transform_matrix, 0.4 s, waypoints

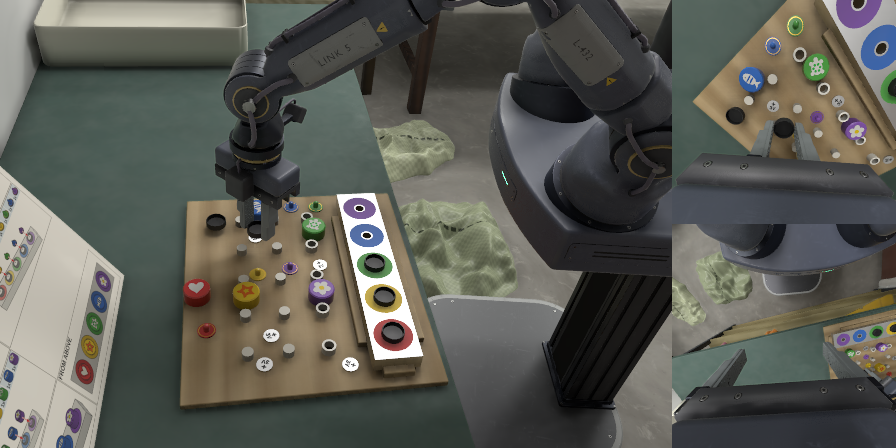R 312 -85 305, 0 0 -100, 0 100 0, 110. L 570 225 64, 1 0 -100, -81 58 0, 29. Base. Camera 491 890 679, -4 -74 -67, -100 -2 7
right matrix: -1.000 0.001 -0.003 0.312 0.001 1.000 0.000 -0.085 0.003 0.000 -1.000 0.305; gripper: 0.110
left matrix: -0.582 -0.813 0.006 0.570 -0.813 0.582 0.002 0.225 -0.005 -0.004 -1.000 0.064; gripper: 0.029
base: 0.000 0.000 0.000

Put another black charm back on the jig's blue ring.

right matrix: -1.000 0.001 -0.002 0.312 0.001 1.000 -0.001 -0.085 0.002 -0.001 -1.000 0.305
left matrix: -0.582 -0.813 0.002 0.463 -0.813 0.582 0.002 0.207 -0.003 -0.001 -1.000 0.064; gripper: 0.025
